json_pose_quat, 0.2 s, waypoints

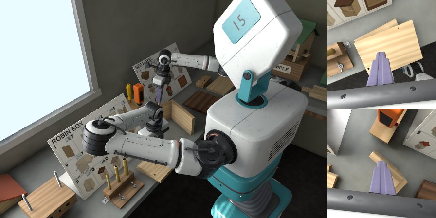R 624 -80 164, 13 7 -99, 42 -91 -1, 0. L 386 154 121, 12 -11 -99, -5 -99 10, 0. Base. Camera -256 675 985, 59 -53 -61, -67 -74 -1
{"right": {"position": [0.624, -0.080, 0.164], "rotation": [0.020, -0.974, -0.215, -0.070], "gripper": 0.000}, "left": {"position": [0.386, 0.154, 0.121], "rotation": [0.053, 0.996, -0.024, 0.062], "gripper": 0.000}, "base": [0.000, 0.000, 0.000]}

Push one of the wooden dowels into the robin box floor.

{"right": {"position": [0.624, -0.081, 0.147], "rotation": [0.018, -0.975, -0.212, -0.070]}}
